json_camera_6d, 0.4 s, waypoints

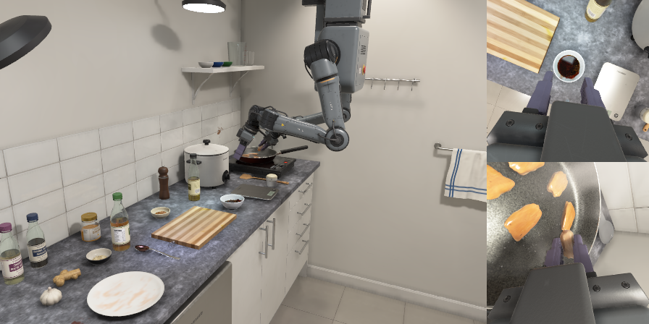R 119 -97 2416, -53 57 63, -42 -82 39, 20. L -22 -32 1710, -42 84 33, 20 -27 94, 46. Base. Camera 708, 1 -96 -28
{"right": {"position": [0.119, -0.097, 2.416], "rotation": [-0.736, 0.054, -0.675, -0.416, -0.823, 0.388], "gripper": 0.020}, "left": {"position": [-0.022, -0.032, 1.710], "rotation": [-0.884, -0.465, 0.058, 0.202, -0.266, 0.943], "gripper": 0.046}, "base": [0.000, 0.000, 0.000]}

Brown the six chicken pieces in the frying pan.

{"right": {"position": [0.112, -0.088, 2.422], "rotation": [-0.236, 0.725, -0.647, -0.813, -0.512, -0.277], "gripper": 0.018}, "left": {"position": [-0.022, -0.032, 1.710], "rotation": [-0.890, -0.452, 0.055, 0.196, -0.272, 0.942], "gripper": 0.046}, "base": [0.000, 0.000, 0.000]}
